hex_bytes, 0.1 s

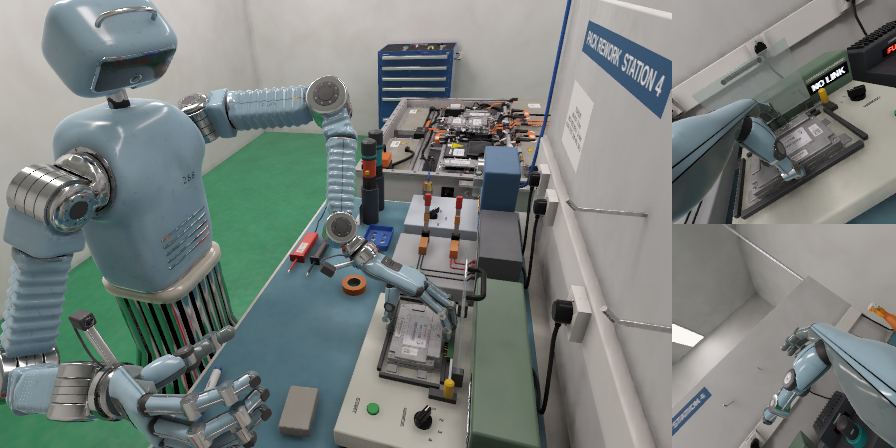R -131 338 298, 86 -14 50, 44 -31 -84, 108, tips 16 23 126, 25 155 127, 7 155 127, -11 156 122, -28 156 103. L 116 605 597, -2 98 -19, -92 6 39, 96, tips 22 -44 129, 25 -159 125, 6 -156 127, -12 -158 122, -28 -156 103. Camera 681, -3 51 86, 100 7 0

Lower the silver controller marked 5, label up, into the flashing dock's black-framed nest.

8008008008008008000008008008008008008008008008008008008008008008008127F879B8107F480513B80080080080080080080D7FE7F8800800800800800800
